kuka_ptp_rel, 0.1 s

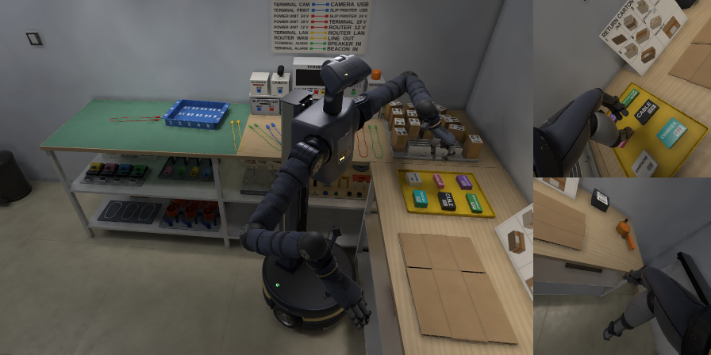R joints -8 65 45 100 72 -90 -8, 415 -576 216, 0 0 -100, 100 0 0, 96, tips 15 -12 123, 21 106 124, 4 106 125, -13 107 122, -28 104 102. L joints 114 75 -102 138 67 -82 74, 431 271 225, 0 0 -100, -99 -16 0, 20, tips 15 -29 124, 24 -64 126, 6 -64 125, -10 -40 66, -21 -39 60. Torso joints 680. Base. Camera 573 -1114 1091, -47 62 -62, 81 59 -3

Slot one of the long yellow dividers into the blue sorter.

R: PTP_REL {A1 0.00, A2 0.02, A3 -0.01, A4 0.07, A5 -0.01, A6 -0.02, A7 0.06}
L: PTP_REL {A1 -0.25, A2 0.84, A3 -0.01, A4 -1.11, A5 -0.07, A6 0.75, A7 -1.78}
L: GRIP(26.4)
L: SET_thumb({thumb_x 0.0, thumb_y 4.9, thumb_z 0.0})
L: SET_index({index_x 0.0, index_y -5.1, index_z 0.0})
L: SET_middle({middle_x 0.2, middle_y -5.6, middle_z -0.7})
